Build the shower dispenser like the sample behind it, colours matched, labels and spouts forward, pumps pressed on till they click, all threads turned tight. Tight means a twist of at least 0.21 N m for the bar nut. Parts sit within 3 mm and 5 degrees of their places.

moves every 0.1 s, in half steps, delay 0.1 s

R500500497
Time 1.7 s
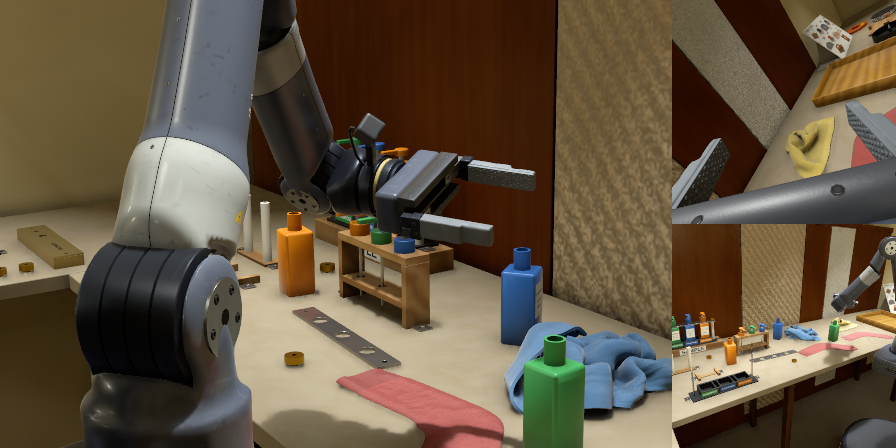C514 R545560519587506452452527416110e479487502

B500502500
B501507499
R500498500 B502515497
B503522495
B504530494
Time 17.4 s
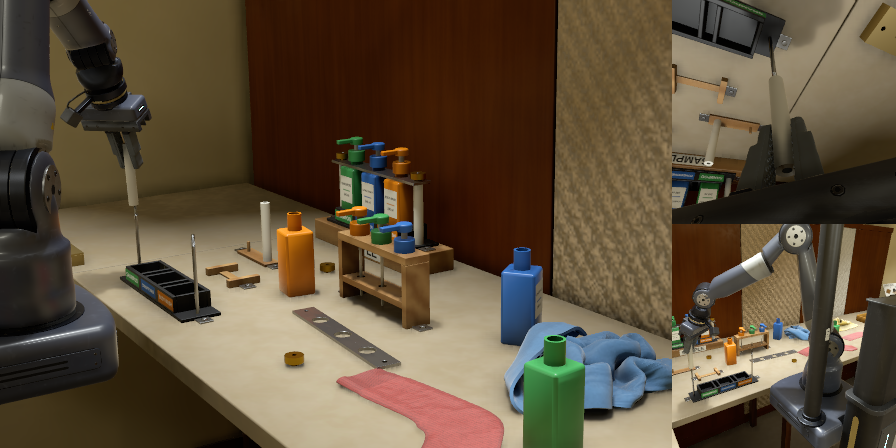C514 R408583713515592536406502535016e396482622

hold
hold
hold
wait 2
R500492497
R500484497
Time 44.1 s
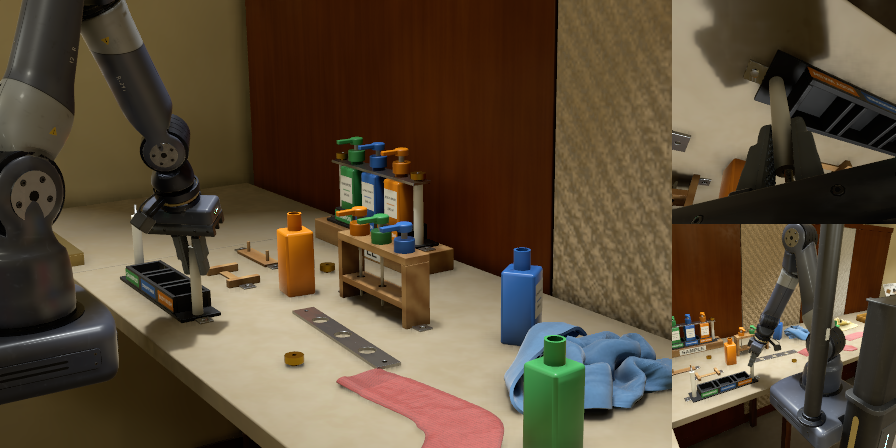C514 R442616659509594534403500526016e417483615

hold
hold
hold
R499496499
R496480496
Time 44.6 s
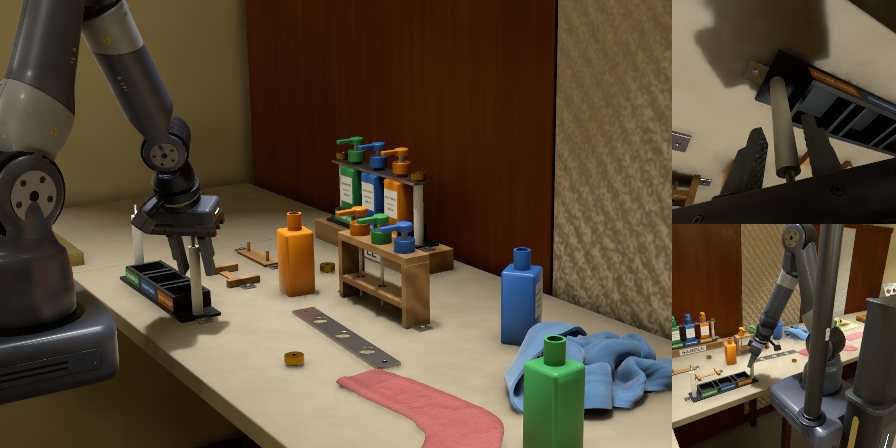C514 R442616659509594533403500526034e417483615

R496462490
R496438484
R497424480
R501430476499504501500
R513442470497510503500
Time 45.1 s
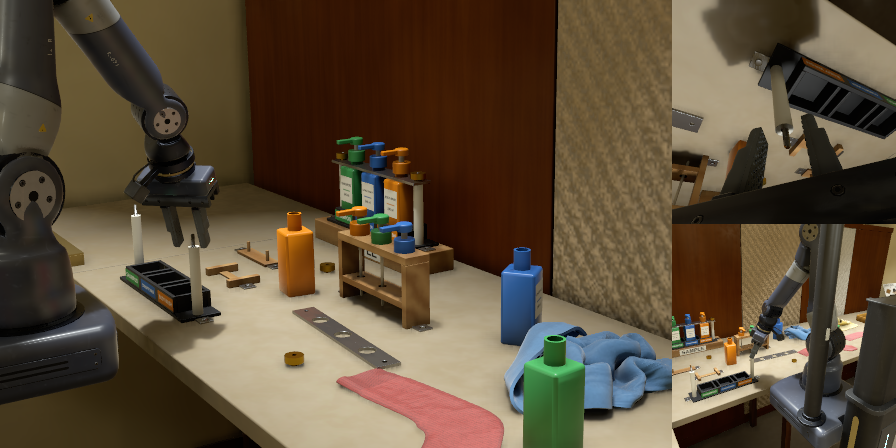C514 R442601654509594533404500527034e403477599

R537462452496522507500
R560476430493534510503
R579488418492544511500
R589494408490552510500
R591498408490554507500
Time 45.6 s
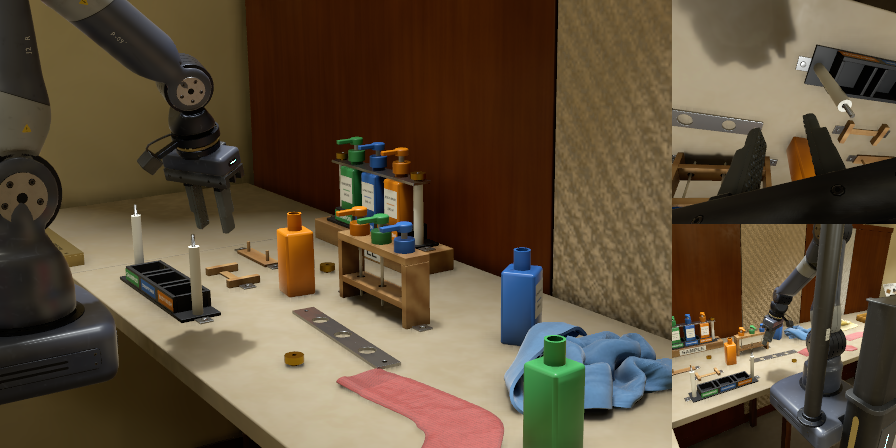C514 R458594636511597524418495557037e401477594

R593498406490554507500
R593498406490554507500
R593498406490554504503
R591498405492554503500
R593498403492554500500
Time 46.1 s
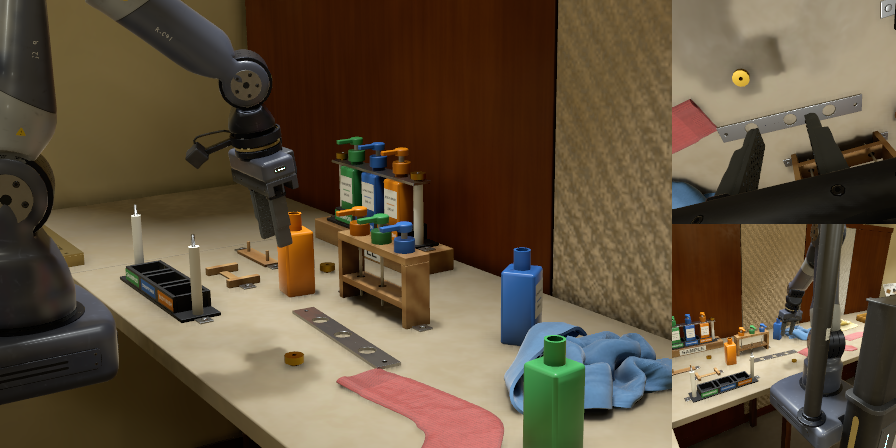C514 R482593611514599510456497590040e413478593

R594500405492556500500
R591500408493556499500
R591498408493554496500
R594496405491554494503
R594498408493554493500
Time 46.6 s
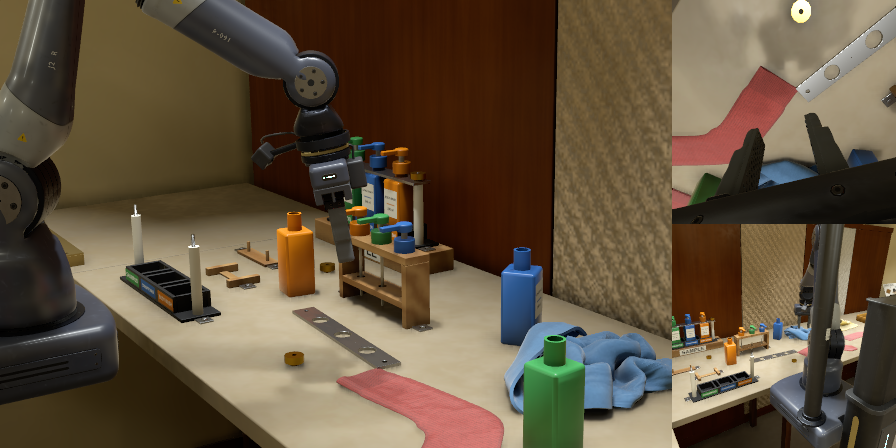C514 R507592585516599495506504600043e430484589

R593498409493554493500
R593498406493554490500
R594498405493554487500
R593498406494554486500
R593496409496552484503
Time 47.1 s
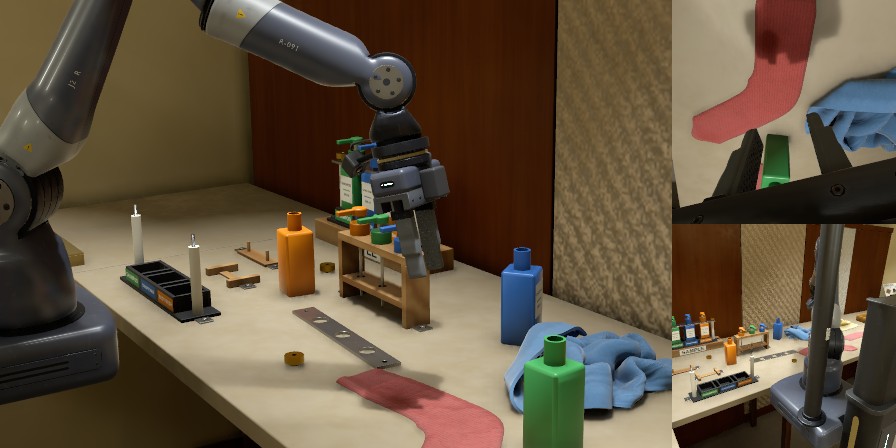C514 R532591560519596481554506584043e447494582

R586498416496548484500
R573498426494542486500
R553498446497530489500
R535500467497520492500
R517500486
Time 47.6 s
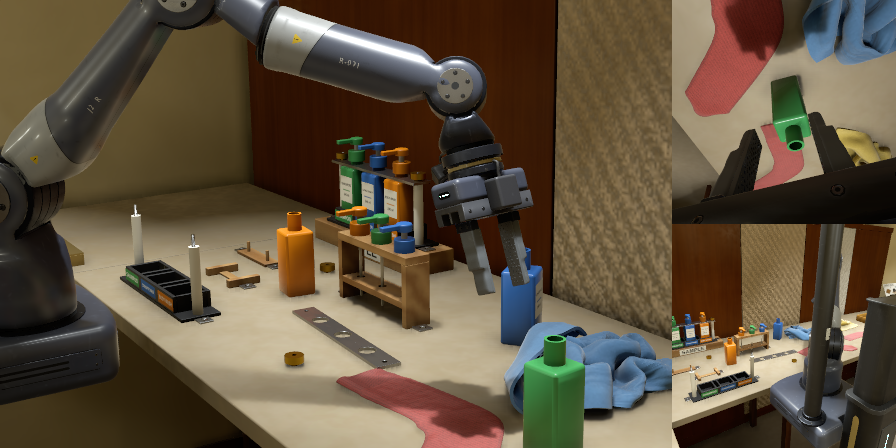C514 R549591543520593470580502560046e459506576

R504500496500502497500
hold
hold
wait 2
R499498501
R497498503
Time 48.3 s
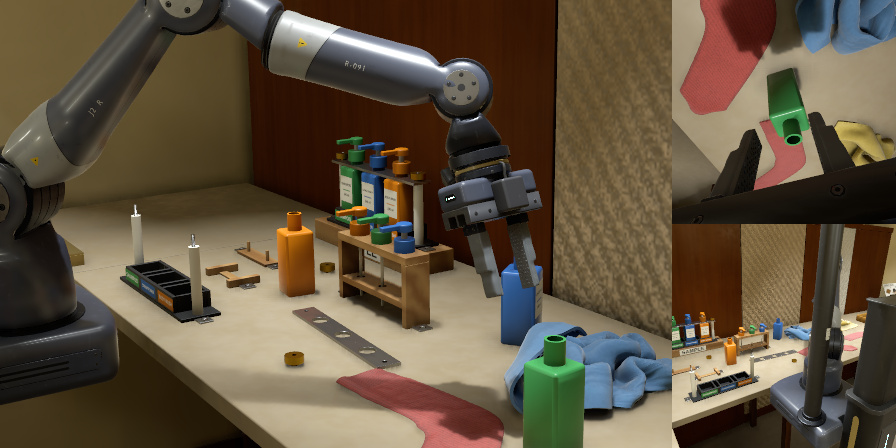C514 R550591542521593471580501560046e460506575

hold
hold
hold
R508506486
R520514472
R528528457
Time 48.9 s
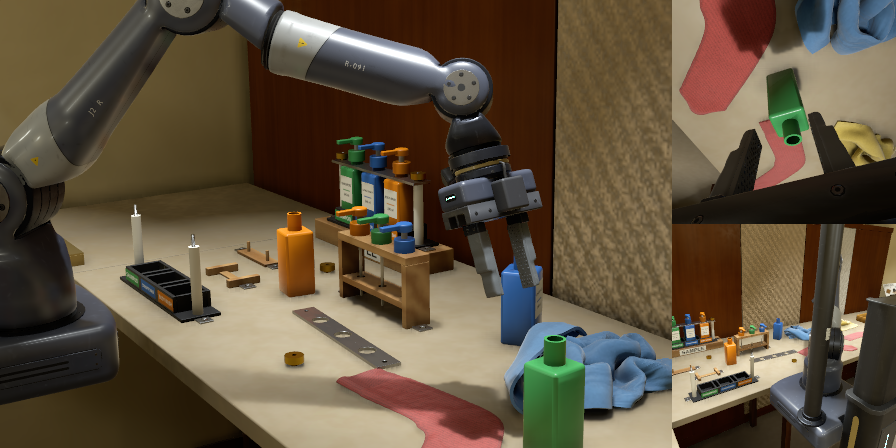C514 R551591541521593471580501560046e462509574

R534534452
R531540455
R524542462
R515538476
R508530486
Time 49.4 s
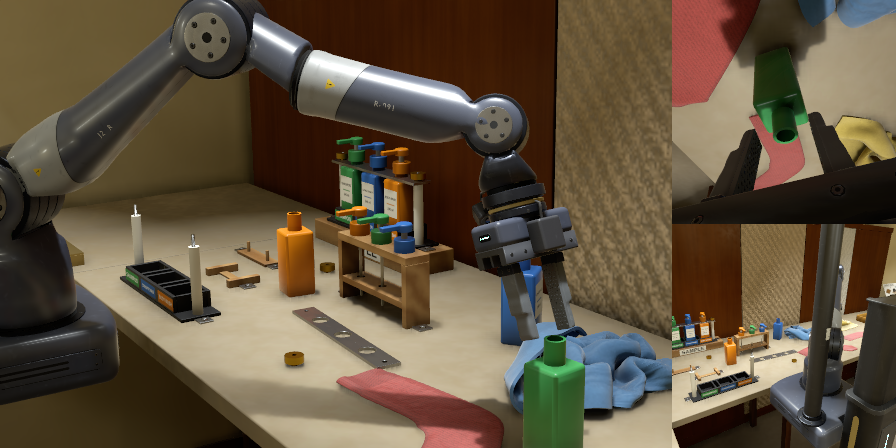C514 R559602530521593471580501560046e469521568

R503516494
hold
hold
hold
R499498501500500500472
hold
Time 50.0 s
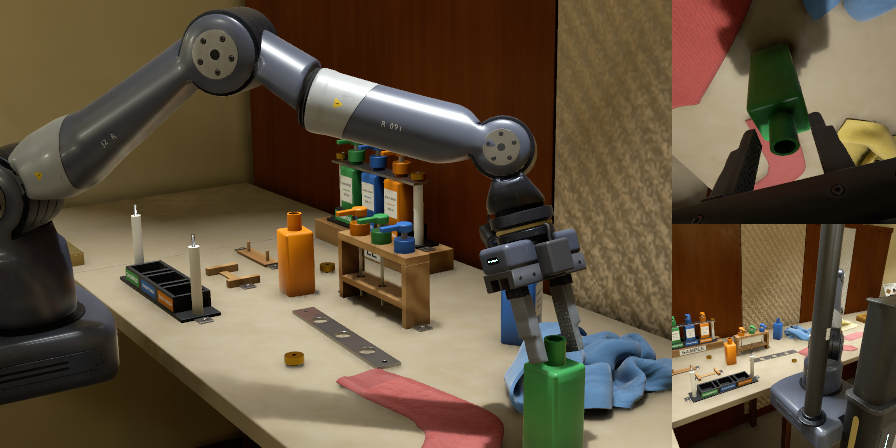C514 R560605528521593471580501560040e470523567

hold
hold
hold
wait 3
R497488500
R497472500
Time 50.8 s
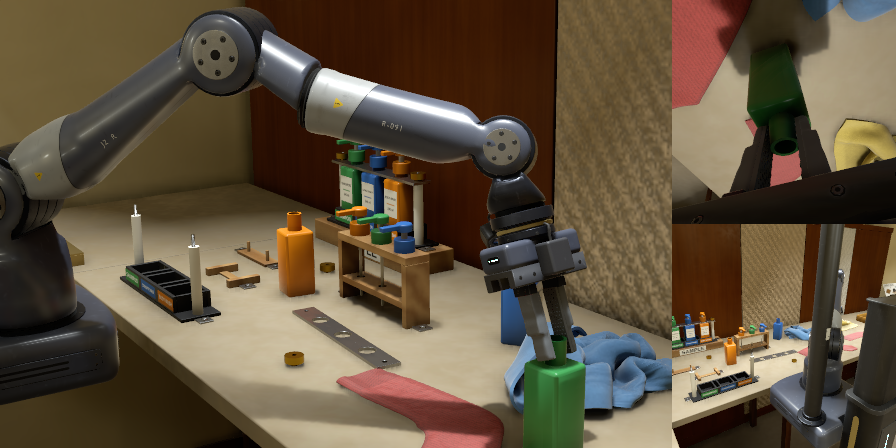C514 R560605529521593471580501560023e470523567

R492448509500496500500
R478426526500488500500
R465412544500480500500
R454408558500472500500
R447412568500466500500
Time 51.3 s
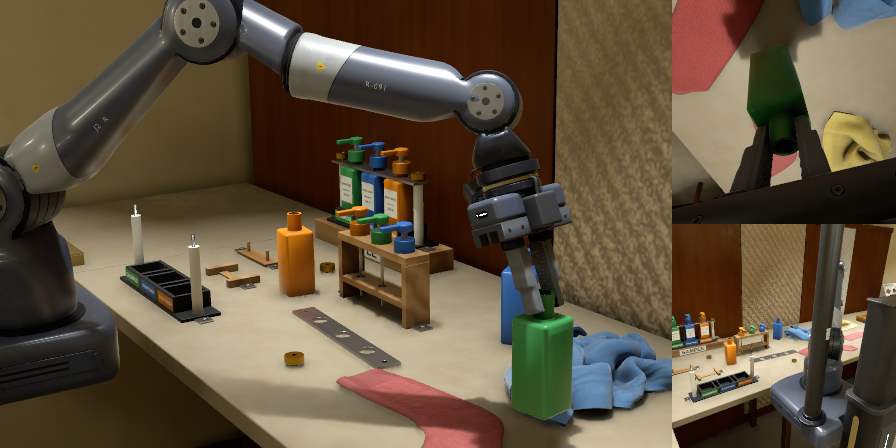C514 R553585537525593474571501571023e460507572

R440418575500462500500
R434432581500460500500
R427446591501456501500
R423466598501452501500
R420484601500450500500
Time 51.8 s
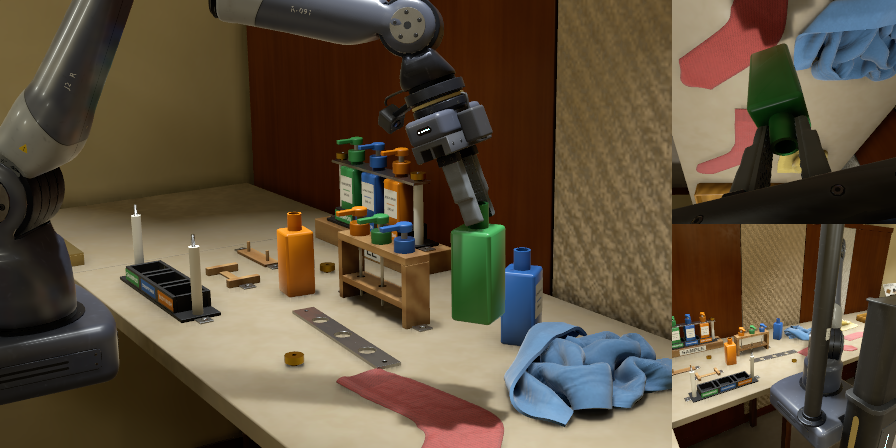C514 R537570557533593484542501591023e437487582

R420496601499450501500
R420500601500450503500
R419500602501450501500
R419500602501450501500
R417500601501450501500
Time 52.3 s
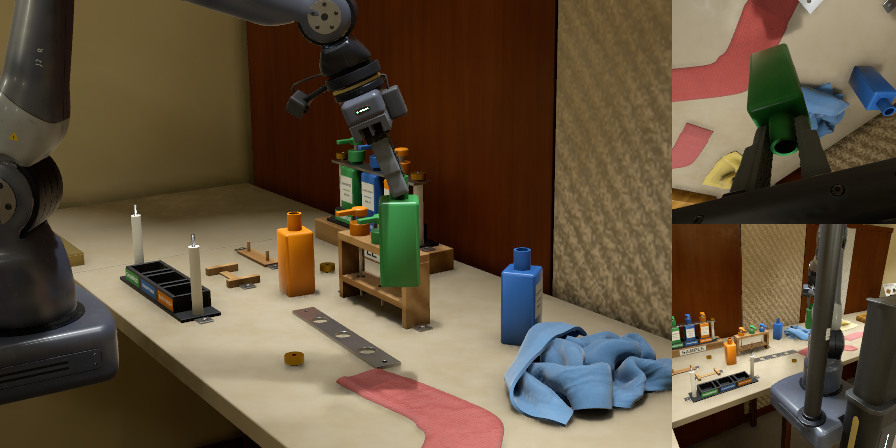C514 R516569584536593500497501600023e416479589

R416500602501450501500
R417500604501450501500
R417500604501448501500
R416500602501448501500
R416498602501448501500
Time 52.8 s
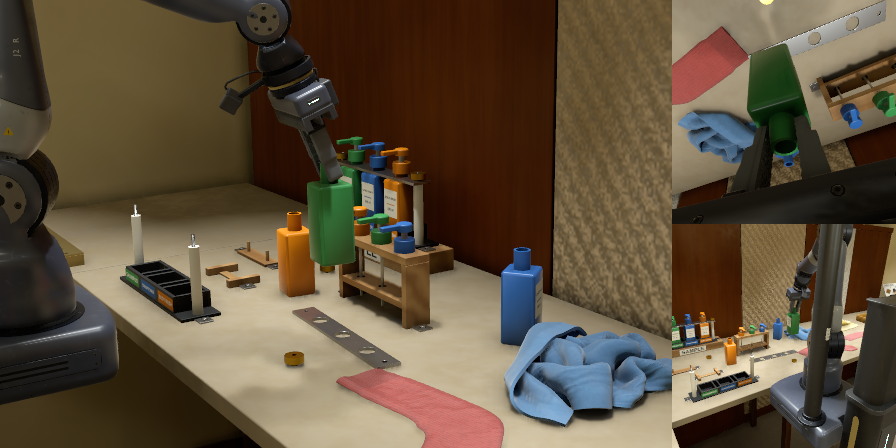C514 R493569612532593516452501587023e398476591

R417498601501450501500
R416500602501450501500
R417500601501450501500
R417500601501450501500
R417500601501448501500
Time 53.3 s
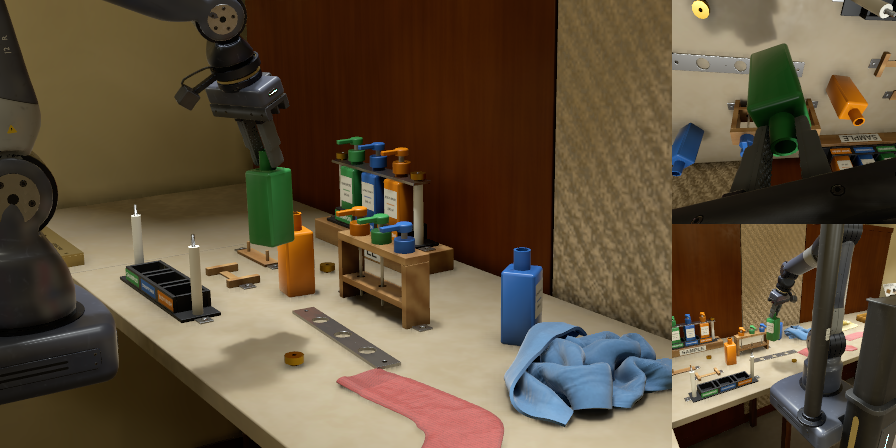C514 R468569641520593530415501553023e390476588

R414498601501448501500
R414498601501448501500
R414498601501450501500
R417502601500450503500
R416506599499450501500
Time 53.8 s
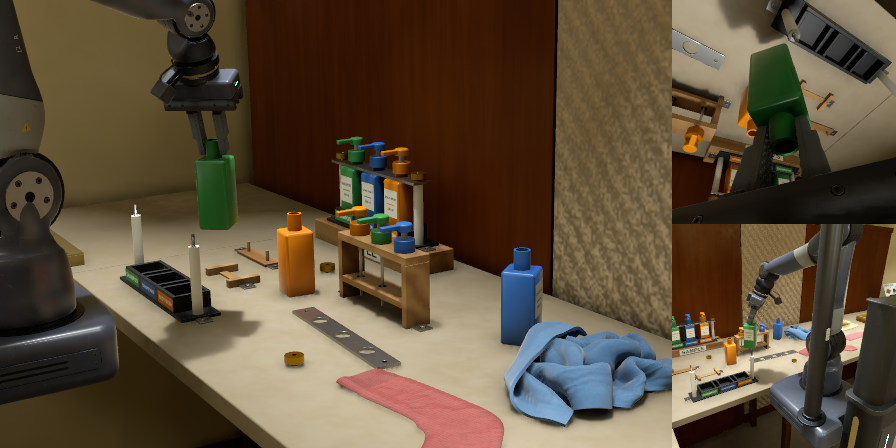C514 R447569665505594535401501513023e394476590

R416516599501450501500
R417530595501450501500
R423546590501454501500
R427562585501456501500
R435570577501462501500
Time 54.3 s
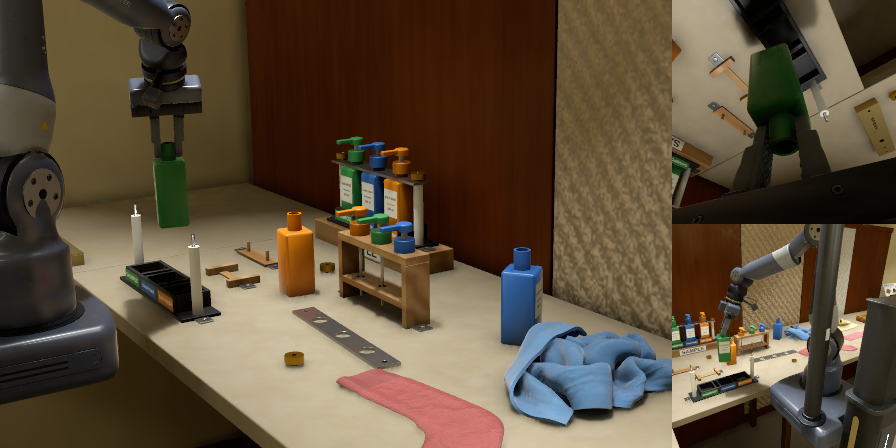C514 R425577690489594533405501468023e402478608

R445570564500468500500
R461562545500476500500
R479550524501486501500
R494530509
hold
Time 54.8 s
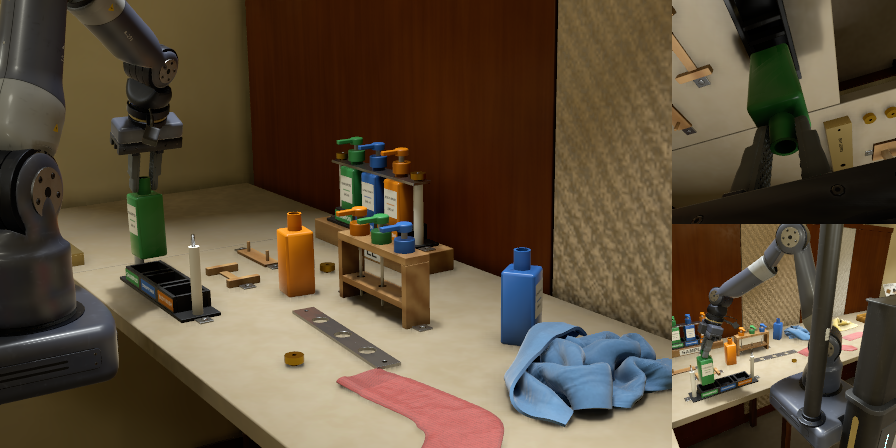C514 R414593703481593530415500448023e405484624

hold
hold
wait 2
R501500496
hold
hold
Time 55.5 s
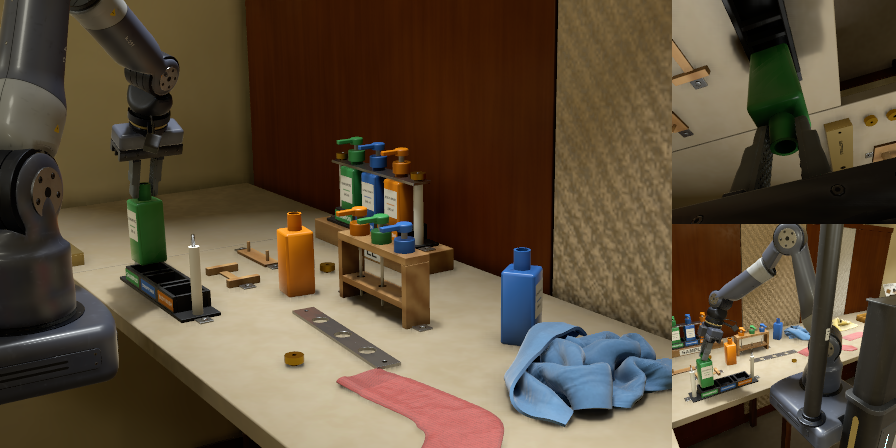C514 R414594702481593530415500448023e405484624

hold
R500500497
R500504497
R500510497
R501510496
R501510496
R500510497
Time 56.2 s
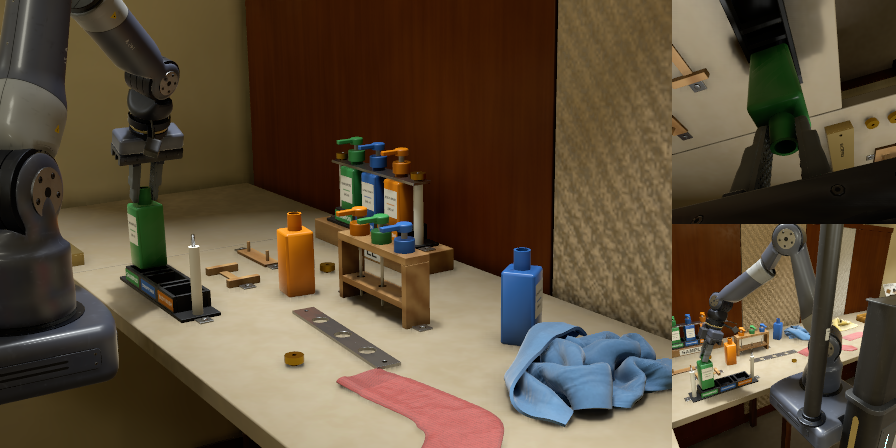C514 R415596702481593530415500448023e406484625

R500510497
R500510497
R501510499
R501510499
R500510497
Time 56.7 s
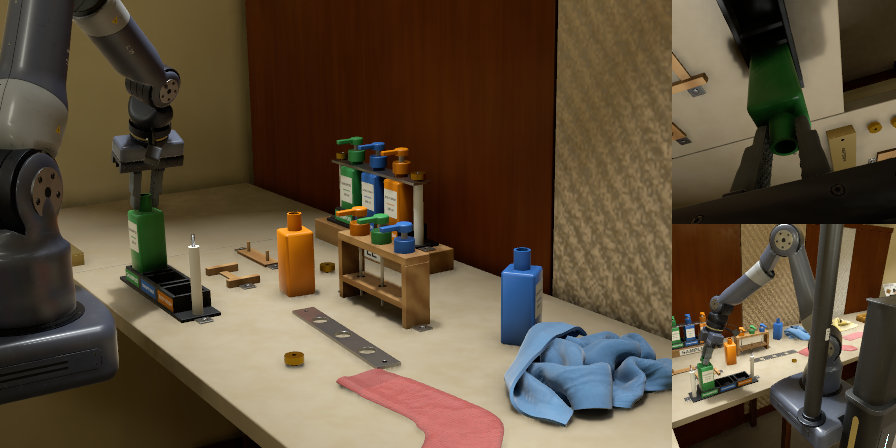C514 R415600702481593530415500448023e407485627

R500510497
R500510497
R501510499
R500510497
R500510497
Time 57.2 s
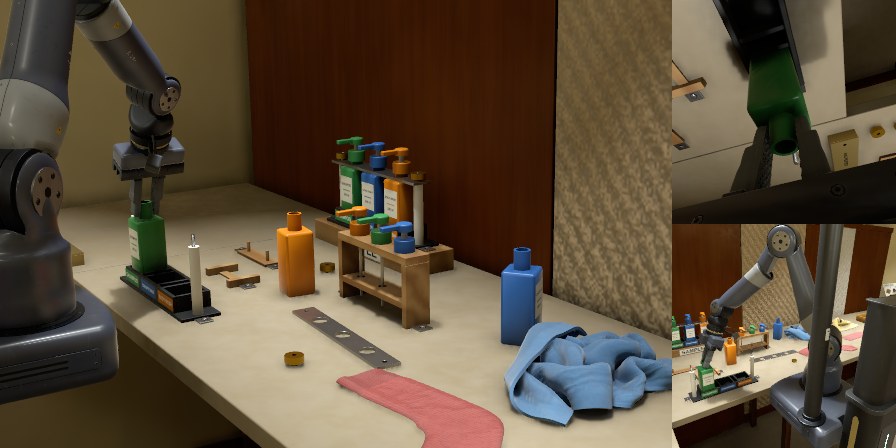C514 R415603702481593530415500448023e407486629

R500506497
R500498497
hold
hold
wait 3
R500498500500500500519
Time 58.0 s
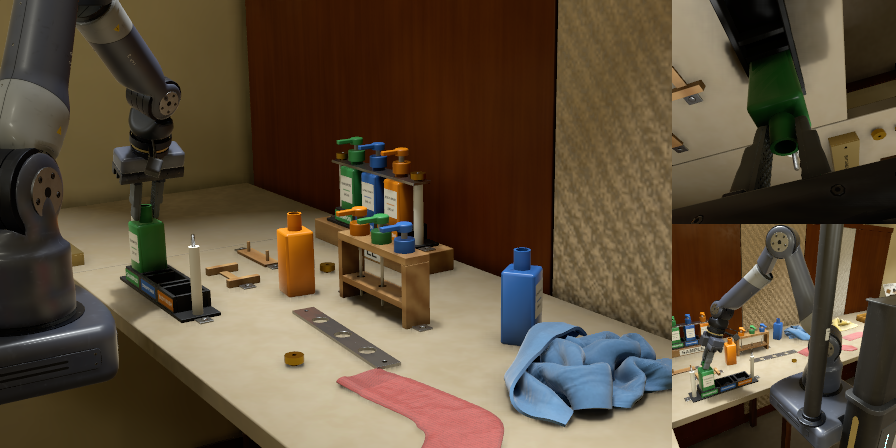C514 R414604702481593530415500448023e407487630

hold
hold
hold
hold
R503488494
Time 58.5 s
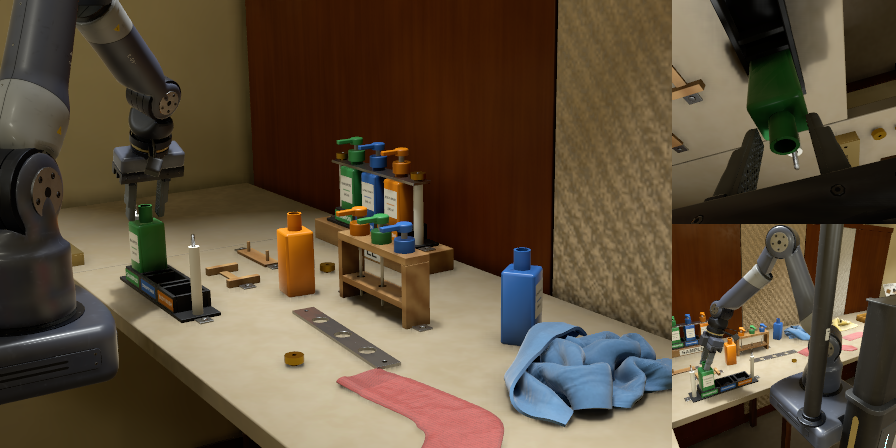C514 R414604702481593530415500448042e407487630

R506472489
R511458483500502500500
R515452482497506500500
R520458483493518501500
R527472487487532504500
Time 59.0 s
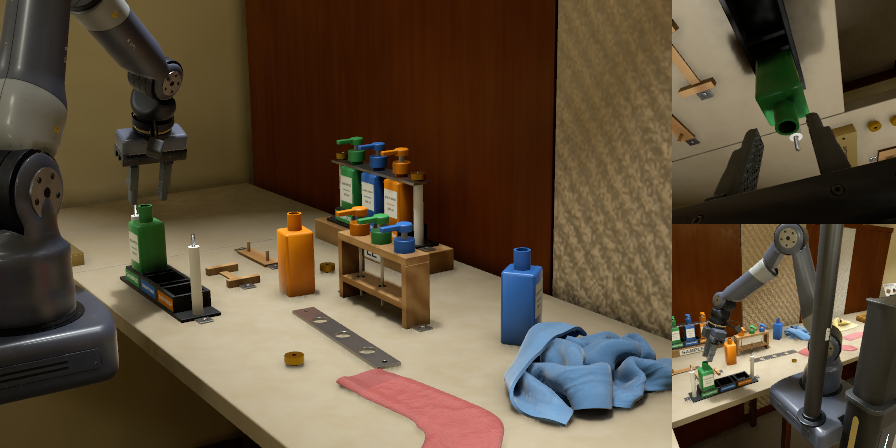C514 R418593698484594529410498456042e406483622

R534486491484546504500
R540494494482554504500
R541498496482560504500
R541498496483564503500
R541498493484564501500
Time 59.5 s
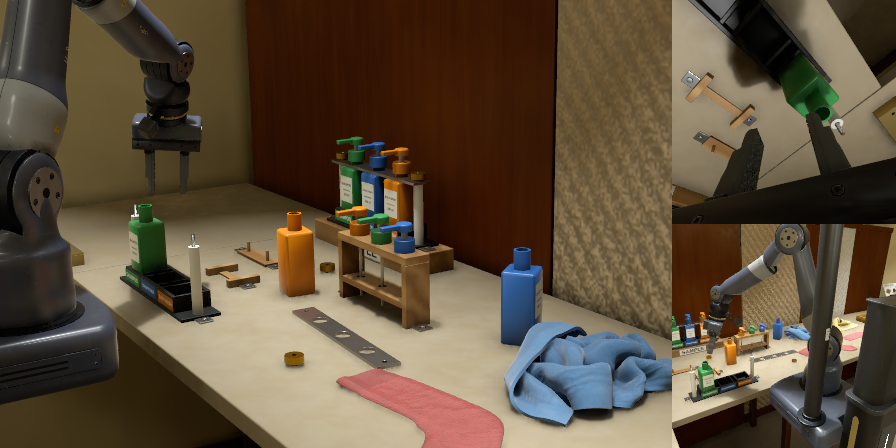C514 R428592697492598520400491503042e407484623

R542498494484564501500
R541498496486564500500
R541498496489566497503
R542498494489566494500
R541498493489564494500
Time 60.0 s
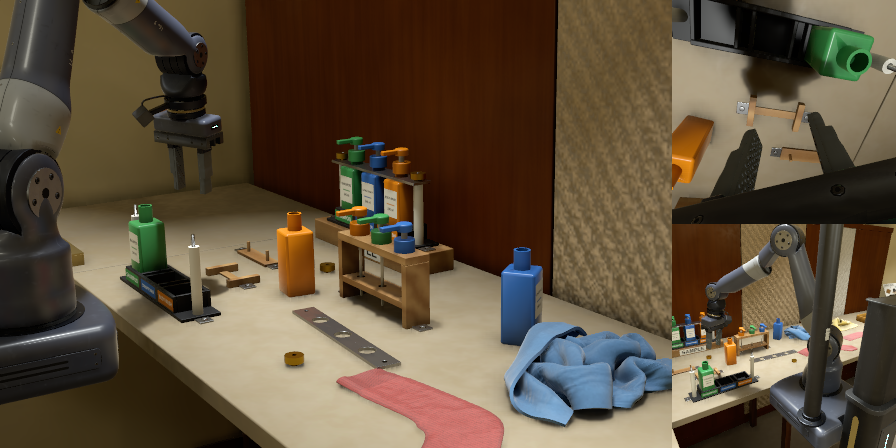C514 R439592696503600509420497560045e410486627

R540496494493564493500
R542496494494566492500
R542496494496566490500
R542498494497564489500
R542498494497564489500
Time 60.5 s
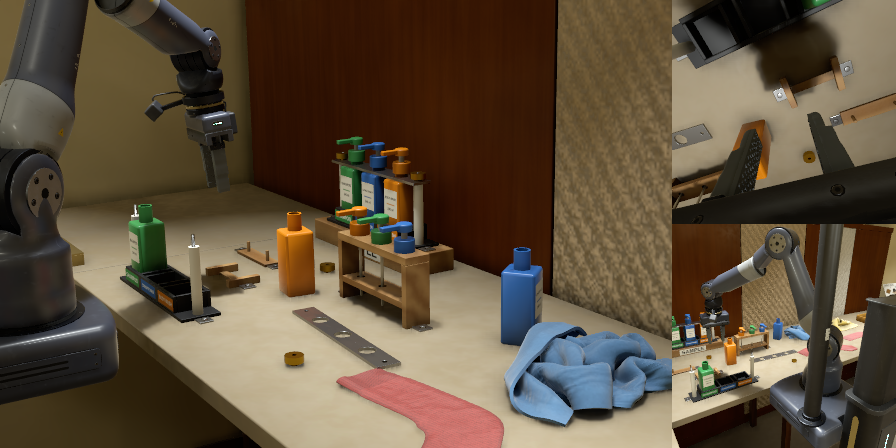C514 R452591695515599498475506597045e413488631

R540496494499564487500
R540496494500564483500
R542496494501564482500
R540496494503560483500
R534496494504554484500
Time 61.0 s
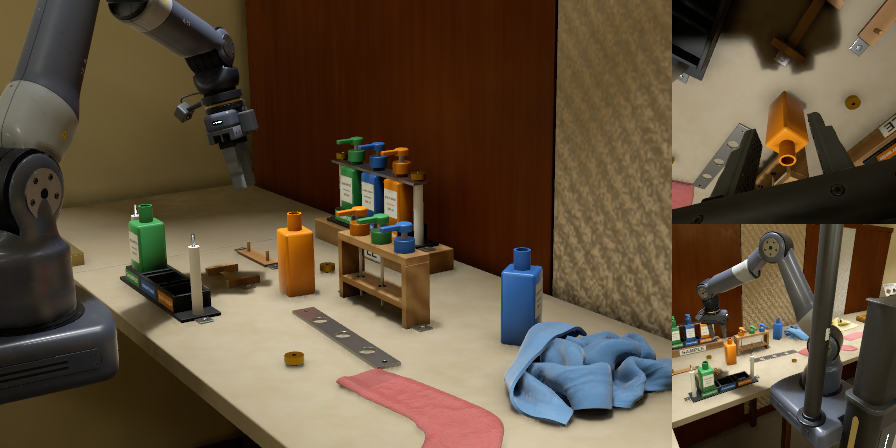C514 R462590694524596488528505596045e416492635

R527496496503542486500
R518498496501528490500
R511498497503516494500
hold
hold
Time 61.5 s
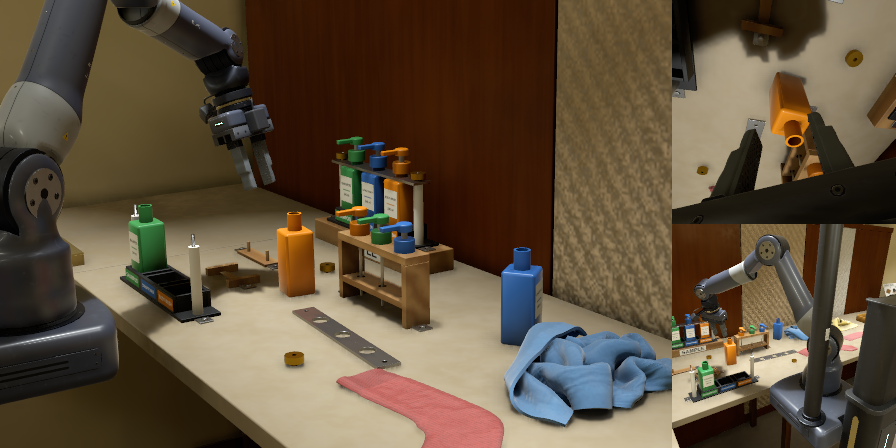C514 R466590694528595484550500587045e418493637

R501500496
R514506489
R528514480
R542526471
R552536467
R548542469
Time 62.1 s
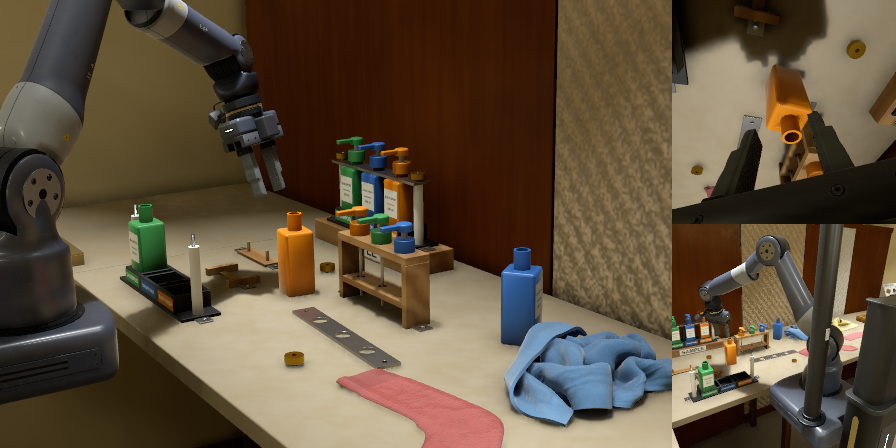C514 R473594690528595484550501587045e422495637

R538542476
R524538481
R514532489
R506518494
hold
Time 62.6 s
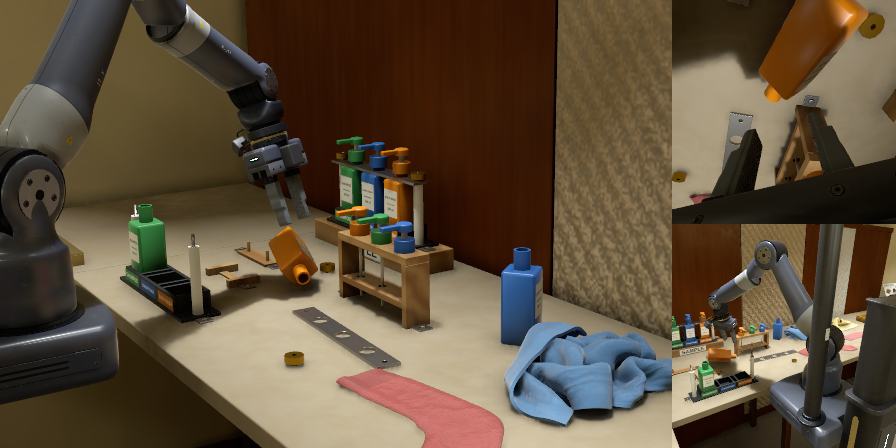C514 R481605685527595484550501587045e427498639

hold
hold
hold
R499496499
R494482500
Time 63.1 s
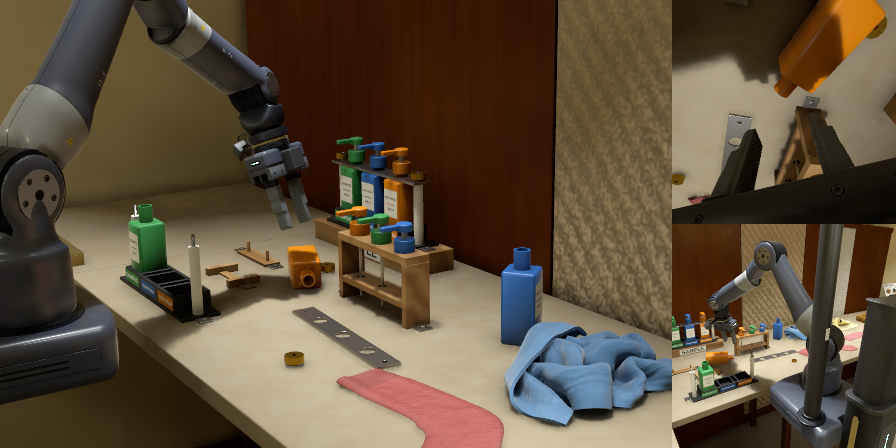C514 R481605685528595484550500587045e427498639

R492466503
R486452506
R482446513
R473450530
R466462548499498499500
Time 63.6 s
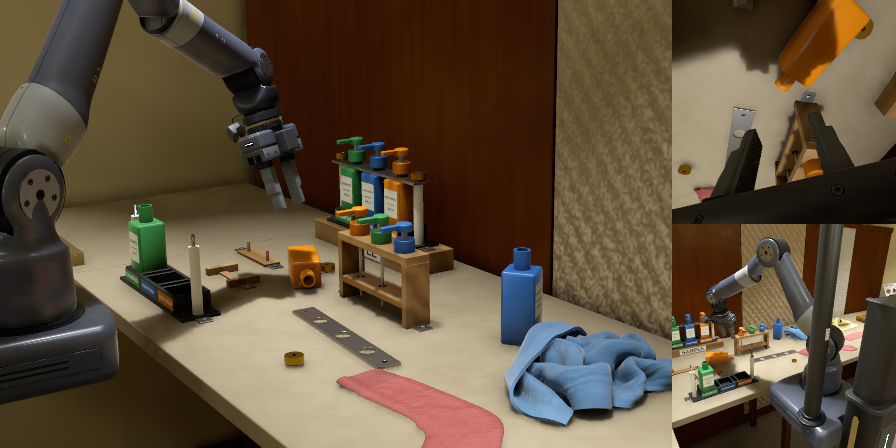C514 R478594688528595484550500587045e423495636

R464478562
R462488567
R471494552
R480496534500498500500
R492498514
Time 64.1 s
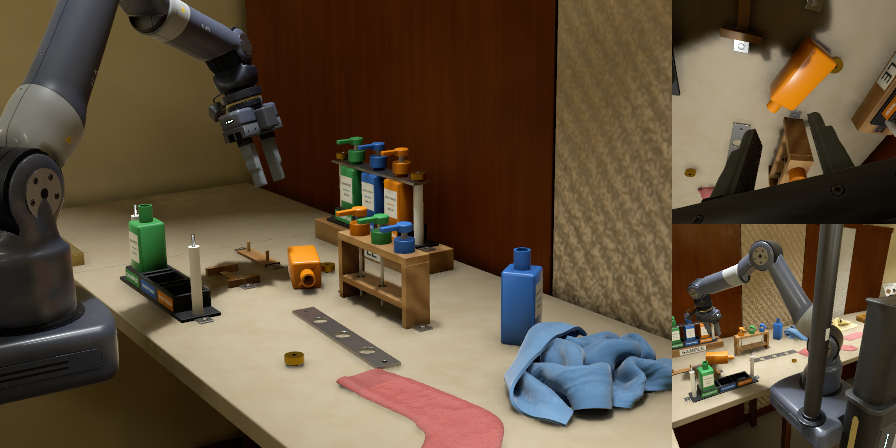C514 R469590704529594483549501587045e420499644

hold
hold
hold
hold
R494506494501500504500
R489514489504500513500
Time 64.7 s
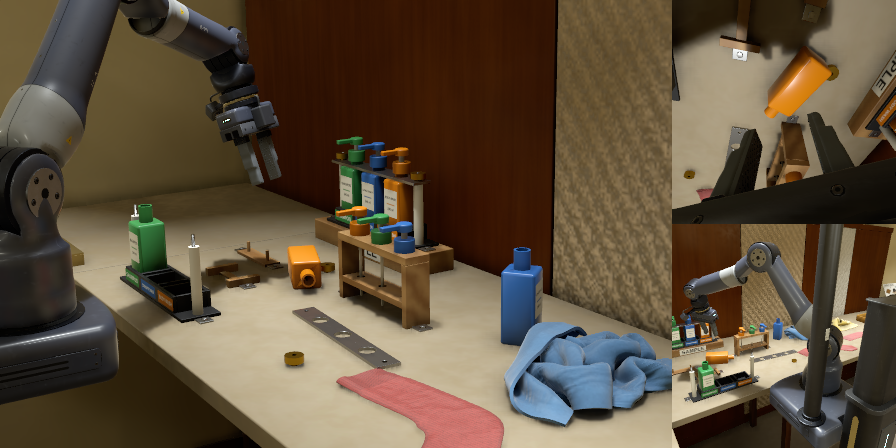C514 R468590705528594484548501588045e420499644

R483526483510498524500
R474536478513498532500
R470538476519500538500
R467536479524502541500
R470526482530506538500
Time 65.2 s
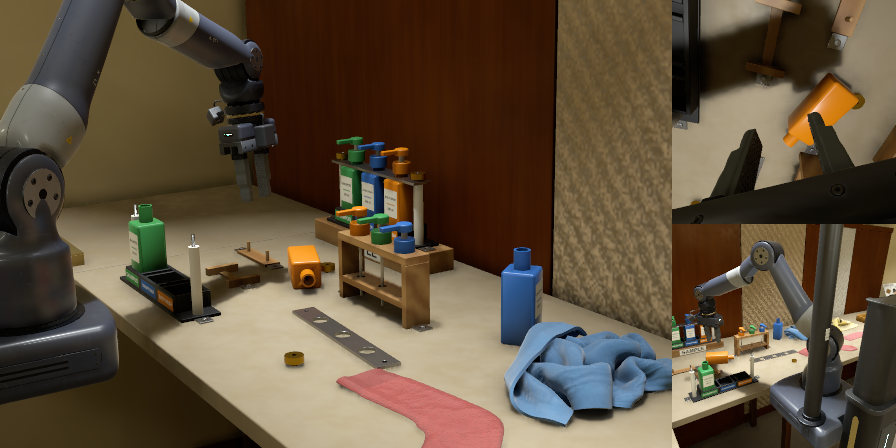C514 R462599700502600495547503588045e425497639

R476518487531510534500
R483510489536512530500
R491506492535516524500
R503500491535520521500
R511496491534522517500
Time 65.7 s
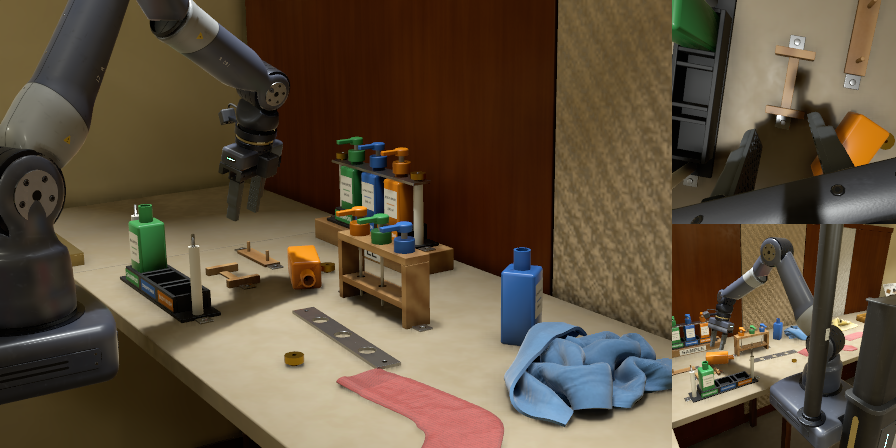C514 R457603698476593527557491582045e430494631

R521494487534526511500
R530492484531530508500
R539492477527534504500
R545494471525536500497
R549496462523538497500
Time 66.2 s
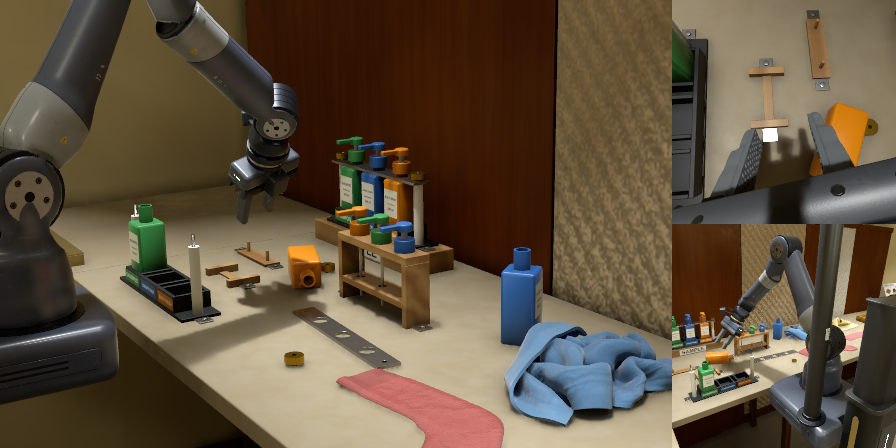C514 R465602694481579559577475558045e434492622

R555498453517540497500
R555504445513542496500
R551512440508540494500
R541530445504534496500
R531546457503524497500
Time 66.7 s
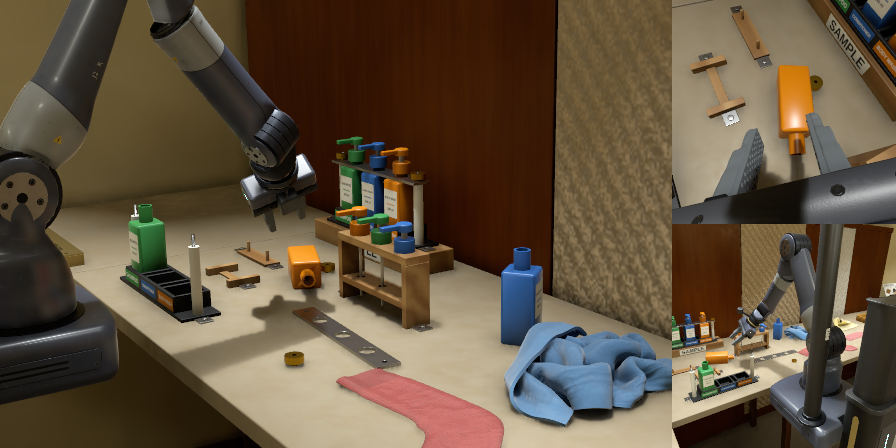C514 R479604680508570571591466523042e437491615

R517558474501514499500
R506562486
R500548494499502499500
R500532497
R499514499
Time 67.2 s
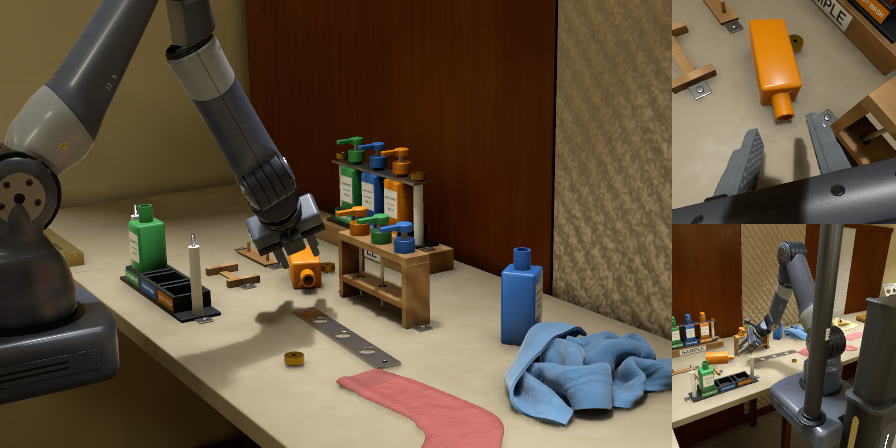C514 R482618675516570570593465514042e446499619

hold
hold
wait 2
R501508510
R504518518
R507526527
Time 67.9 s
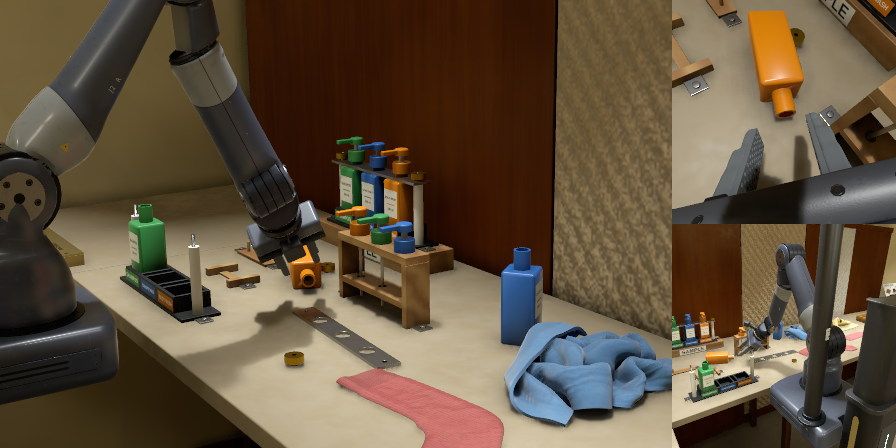C514 R483620677516570570593465514042e448501621

R506528528
R506526528
R504524524
R504520521
R504514516
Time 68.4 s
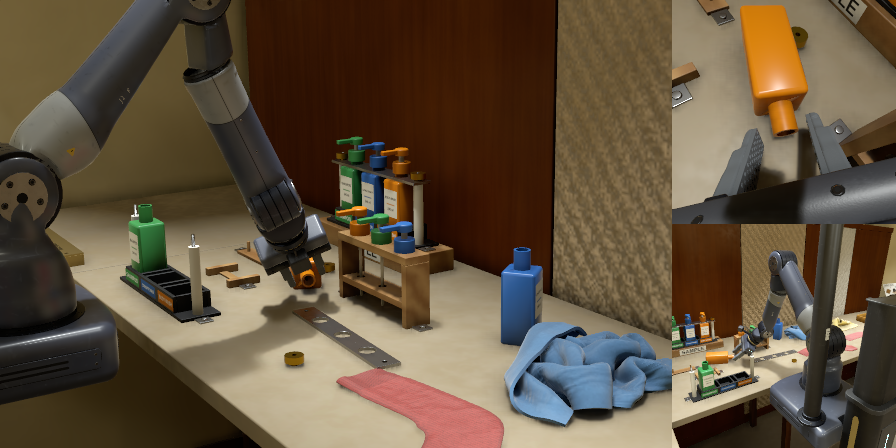C514 R484628684516570570593465514042e452508627

R501508507
hold
hold
R499498499500500500475
hold
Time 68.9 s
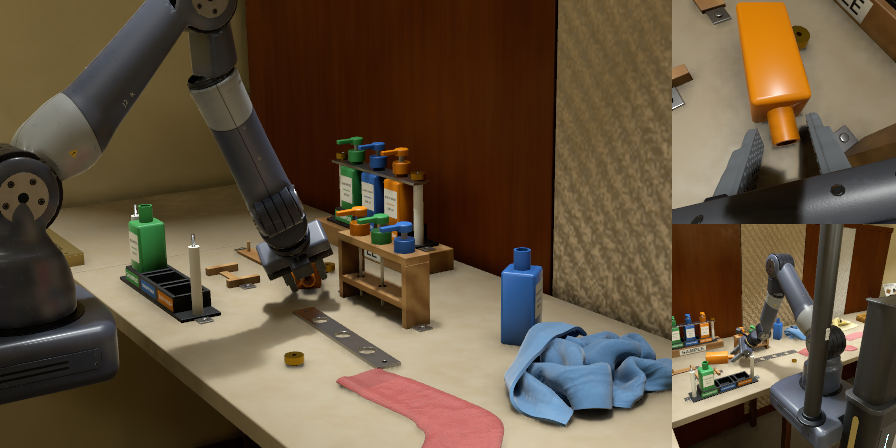C514 R485629686516570570593465514041e452509628

hold
hold
hold
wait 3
R500496497
R499486490
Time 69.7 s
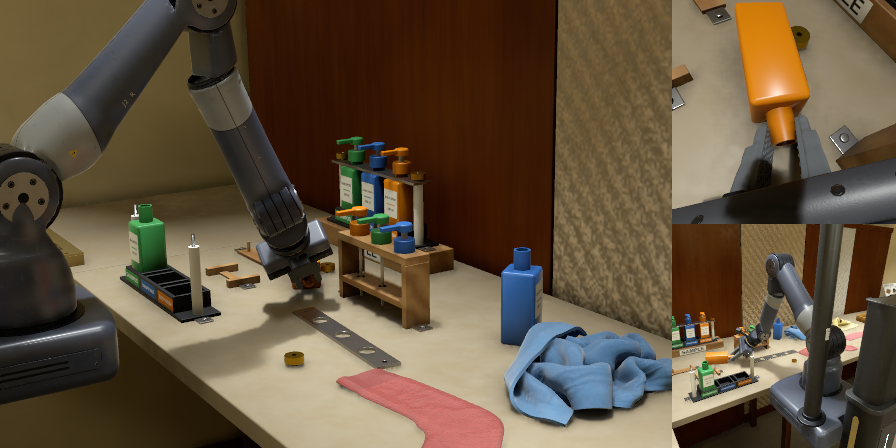C514 R485629686516570570593465514023e452509628

R497474483
R493464479
R493456476
R494448477
R496444479
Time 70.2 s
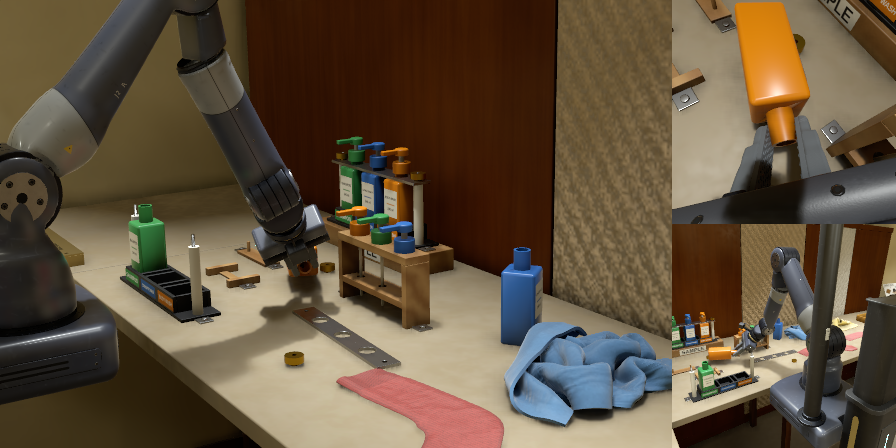C514 R484619681516570570593465514023e447500622

R496452482
R497462486
R499480493
hold
hold
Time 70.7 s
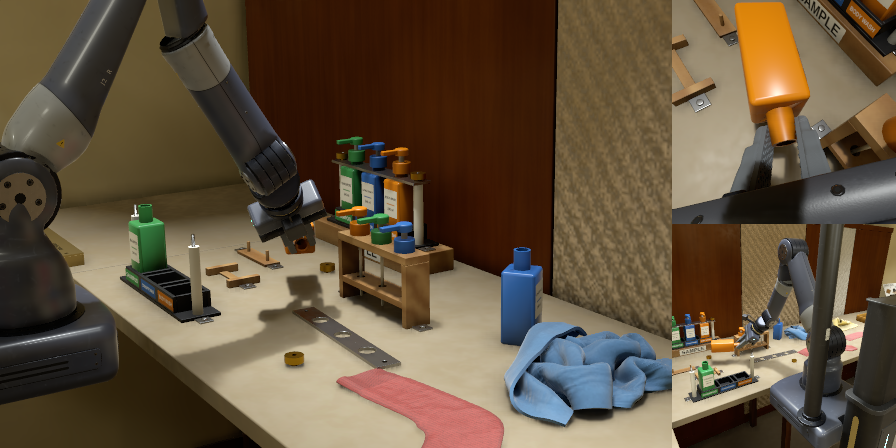C514 R483612678516570570593465514023e442495617

R499498499
hold
R497494500503498497500
R496488501504490490500
R492480503507480482500
R487470504511470472500
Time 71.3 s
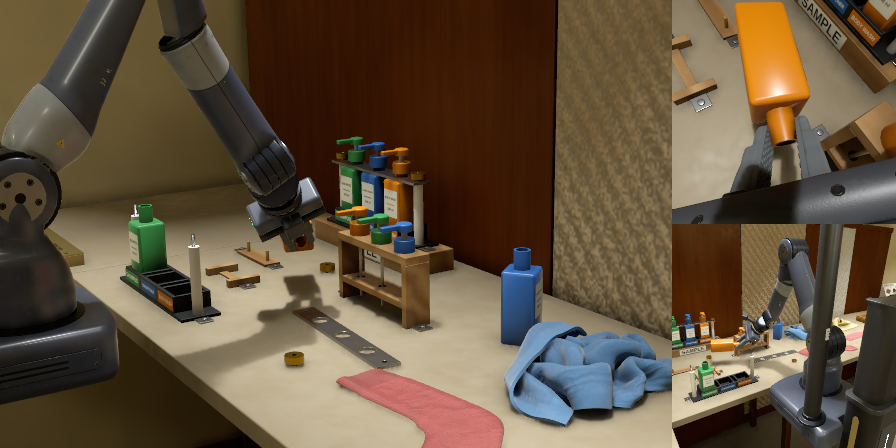C514 R482609679515567573589458520023e441494617

R486464506513464465500
R486462506514462463500
R484462507515460462500
R483460509515458462500
R483462506514460463500
